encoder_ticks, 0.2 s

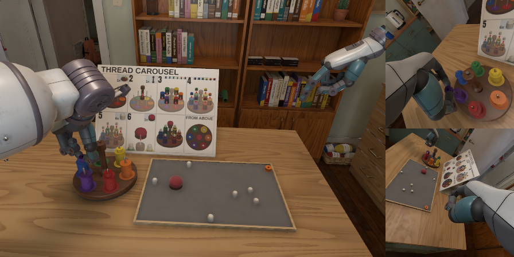R joints 131 53 -74 86 111 -78 -32, 802 -260 251, 0 0 -100, 39 92 0, 0, tips 44 96 117, 40 136 150, 8 50 80. L joints 149 65 -111 111 66 -92 99, 738 425 115, -4 -6 -100, -58 -81 7, 6, tips 25 -38 133, 27 -74 135, 9 -56 80. Torso joints 279. Camera 181 204 530, 86 -10 -50, -10 -99 3
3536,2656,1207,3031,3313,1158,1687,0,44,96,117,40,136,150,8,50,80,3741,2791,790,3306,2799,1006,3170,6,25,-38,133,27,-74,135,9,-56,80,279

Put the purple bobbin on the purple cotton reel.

3535,2656,1207,3031,3313,1159,1686,0,44,96,117,40,136,149,8,49,80,3730,2794,781,3304,2783,1020,3176,0,25,-43,131,28,-69,133,9,-56,80,280
